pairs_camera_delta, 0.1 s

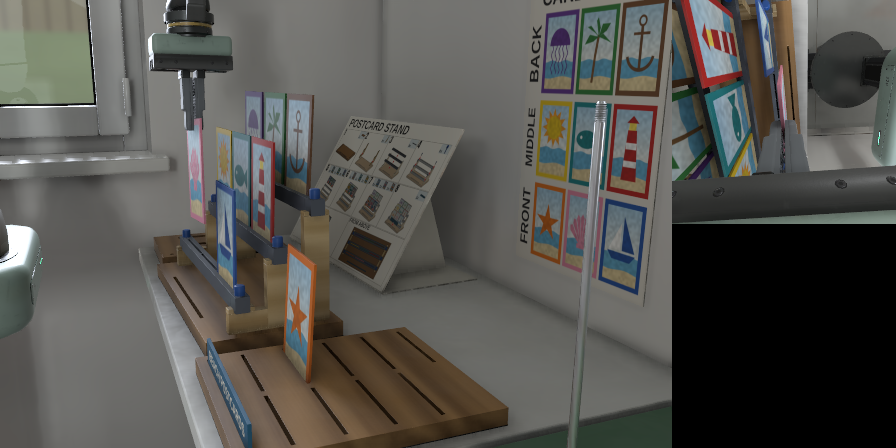R -206 -148 946, 2 99 14, -92 7 -39, 2. Base. Camera 348, 0 -98 -22

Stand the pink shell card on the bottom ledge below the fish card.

position x=+6 y=+35 z=+28 grip=-2 | base forward=+0 left=+0 turn_left=+0.0
